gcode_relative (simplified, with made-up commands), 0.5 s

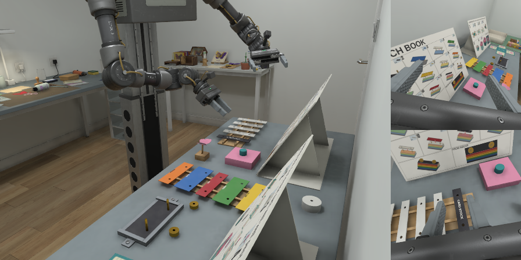R 443 15 129, 76 22 -61, 27 -96 0, 37. L 542 160 297, 70 -67 -24, -70 -70 -11, 110. Base. Camera 1158 -840 487, -67 64 -37, 70 71 -3

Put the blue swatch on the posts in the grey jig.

T1 G91 G1 X6.7 Y3.3 Z-28.0
